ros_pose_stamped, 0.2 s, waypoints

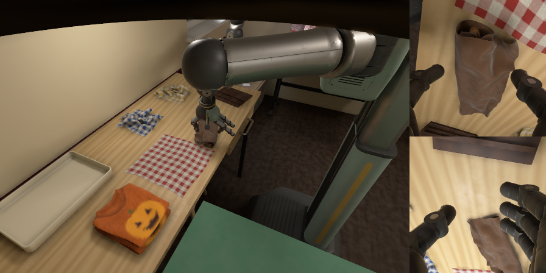R 529 -164 922, 14 -1 -99, -99 3 -15, 48, tips 0 -34 145, 23 32 146, 0 32 147, -23 32 146. L 473 152 856, 6 -21 -98, 95 32 -1, 74, tips 0 47 145, 23 -102 129, 0 -45 147, -23 -101 131. Base. Camera 173 842 1446, 32 -70 -64, -91 -42 1
right_pose: {position: {x: 0.5294, y: -0.1641, z: 0.9219}, orientation: {x: -0.694, y: 0.716, z: -0.055, w: 0.048}}
right_gripper: {position: 0.0484}
right_thumb: {thumb_x: 0.0000, thumb_y: -0.0339, thumb_z: 0.1450}
right_index: {index_x: 0.0230, index_y: 0.0322, index_z: 0.1463}
right_middle: {middle_x: 0.0000, middle_y: 0.0322, middle_z: 0.1465}
right_ring: {ring_x: -0.0230, ring_y: 0.0323, ring_z: 0.1465}
left_pose: {position: {x: 0.4728, y: 0.1525, z: 0.8556}, orientation: {x: 0.580, y: 0.807, z: -0.069, w: 0.084}}
left_gripper: {position: 0.0742}
left_thumb: {thumb_x: 0.0000, thumb_y: 0.0469, thumb_z: 0.1451}
left_index: {index_x: 0.0230, index_y: -0.1020, index_z: 0.1294}
left_middle: {middle_x: 0.0000, middle_y: -0.0450, middle_z: 0.1465}
left_ring: {ring_x: -0.0230, ring_y: -0.1012, ring_z: 0.1305}
base: {forward: 0.0000, left: 0.0000, turn_left: 0.000}

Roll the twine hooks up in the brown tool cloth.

right_pose: {position: {x: 0.5294, y: -0.1642, z: 0.9219}, orientation: {x: -0.694, y: 0.716, z: -0.054, w: 0.048}}
right_gripper: {position: 0.0489}
right_thumb: {thumb_x: 0.0000, thumb_y: -0.0340, thumb_z: 0.1450}
right_index: {index_x: 0.0230, index_y: 0.0320, index_z: 0.1464}
right_middle: {middle_x: 0.0000, middle_y: 0.0321, middle_z: 0.1465}
right_ring: {ring_x: -0.0230, ring_y: 0.0320, ring_z: 0.1465}
left_pose: {position: {x: 0.4727, y: 0.1523, z: 0.8556}, orientation: {x: 0.580, y: 0.807, z: -0.070, w: 0.084}}
left_gripper: {position: 0.0855}
left_thumb: {thumb_x: 0.0000, thumb_y: 0.0558, thumb_z: 0.1471}
left_index: {index_x: 0.0230, index_y: -0.0950, index_z: 0.1354}
left_middle: {middle_x: 0.0000, middle_y: -0.0540, middle_z: 0.1485}
left_ring: {ring_x: -0.0230, ring_y: -0.0952, ring_z: 0.1355}
